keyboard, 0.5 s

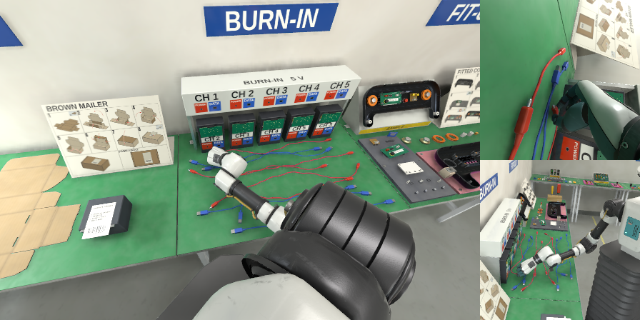R -76 672 576, 19 70 69, -97 0 26, 5, tips 15 32 124, 15 62 125, 6 43 74, -10 40 66, -22 39 59. Base. Head -49 49. Camera 688, 1 76 65, 100 -2 0

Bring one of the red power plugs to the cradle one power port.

> f2 w1 x5 thumb 1 7 -2 index 1 -7 -1 middle 0 0 -2 ring 0 0 -2
